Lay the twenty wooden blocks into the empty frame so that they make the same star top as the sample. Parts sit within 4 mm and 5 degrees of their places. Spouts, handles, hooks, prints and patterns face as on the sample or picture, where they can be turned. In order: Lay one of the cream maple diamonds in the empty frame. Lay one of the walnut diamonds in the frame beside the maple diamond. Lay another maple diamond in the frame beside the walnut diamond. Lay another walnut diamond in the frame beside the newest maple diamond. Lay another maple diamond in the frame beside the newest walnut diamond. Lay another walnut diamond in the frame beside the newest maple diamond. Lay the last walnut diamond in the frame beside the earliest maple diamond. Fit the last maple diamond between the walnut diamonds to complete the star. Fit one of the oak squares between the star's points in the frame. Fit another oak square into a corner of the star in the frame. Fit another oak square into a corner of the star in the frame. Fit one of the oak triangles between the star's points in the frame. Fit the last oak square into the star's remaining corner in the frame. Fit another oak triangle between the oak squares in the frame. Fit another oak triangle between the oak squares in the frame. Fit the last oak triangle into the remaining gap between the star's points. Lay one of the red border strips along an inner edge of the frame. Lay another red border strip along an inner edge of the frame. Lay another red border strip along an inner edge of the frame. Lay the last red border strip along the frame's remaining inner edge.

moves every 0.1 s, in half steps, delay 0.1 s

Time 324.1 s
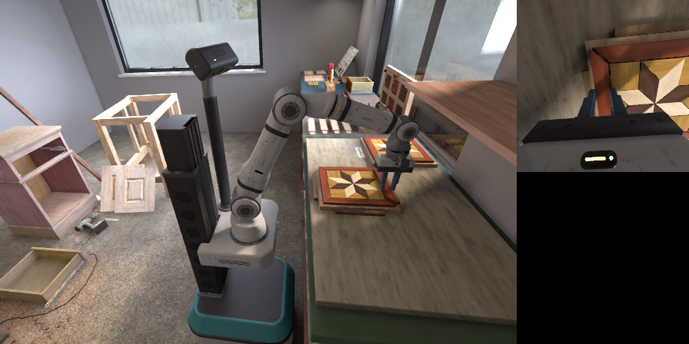C533 R608645431499600499401499513026e519564434

R496512501
R500510500
R502508500
hold
hold
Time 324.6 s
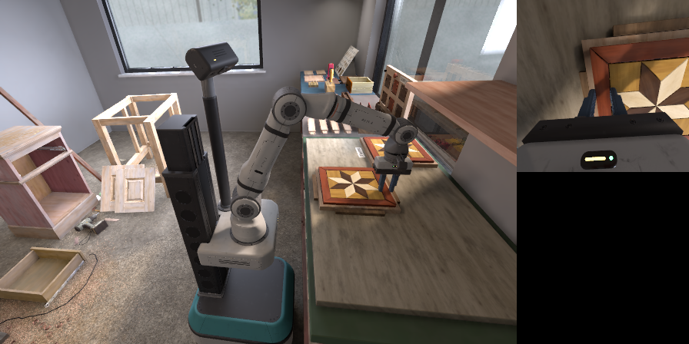C533 R608648431499600499401499513026e519564434

hold
R500498500500500500510
R500500500500500500506
hold
hold
hold
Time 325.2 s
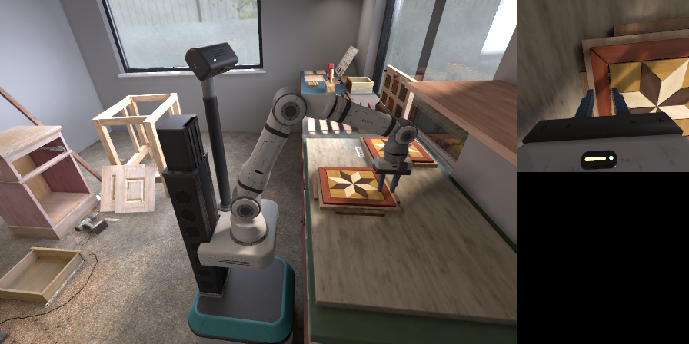C533 R608648431499600499401499513032e519564434

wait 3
R500482500
R498462500500500500540
R488438500500500500540
R475426503500500500540
R467416504500500500540
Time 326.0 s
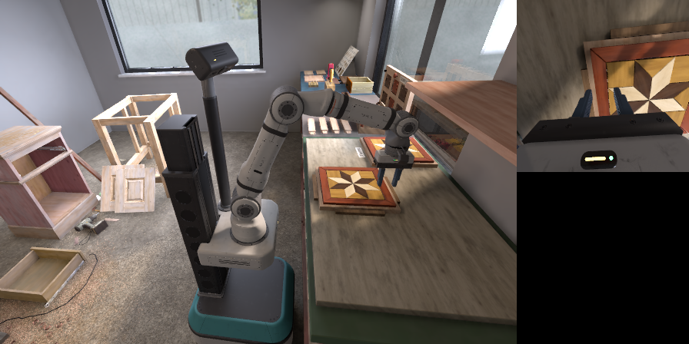C533 R607639431499600499401499513044e517563434

R465412506500500500540
R465410506500500500540
R465412504500500500540
R469420504500500500535
R475436503
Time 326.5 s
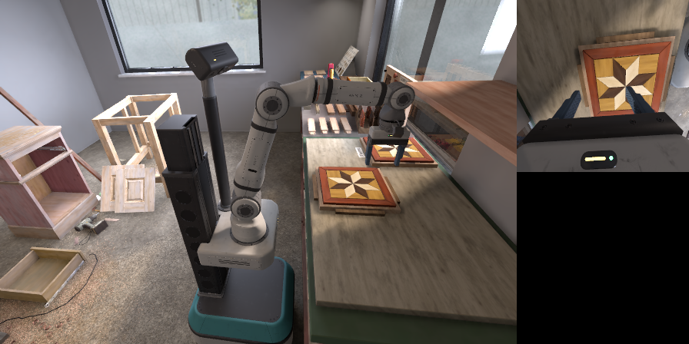C533 R598617432500600499401500513089e506559434

R486462502
hold
hold
R500502500
hold
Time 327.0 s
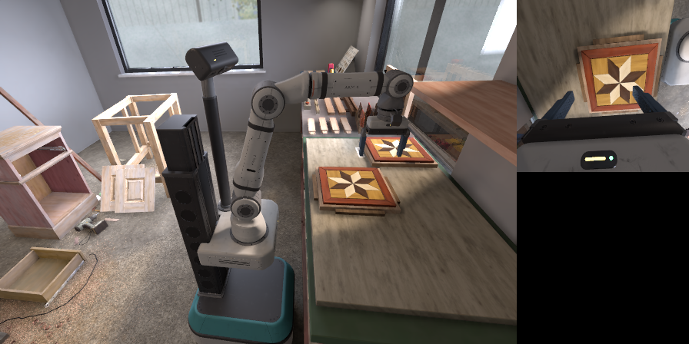C533 R596611432499600499401500513110e503558434

hold
hold
hold
hold
hold
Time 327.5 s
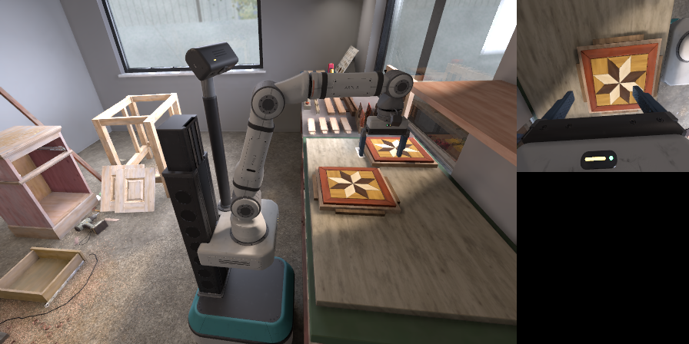C533 R596611432499600499401500513110e503558434

hold
hold
hold
hold
hold
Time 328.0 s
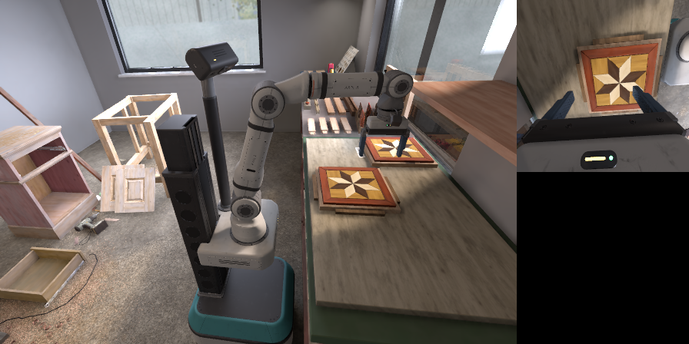C533 R596611432499600499401500513110e503558434

done
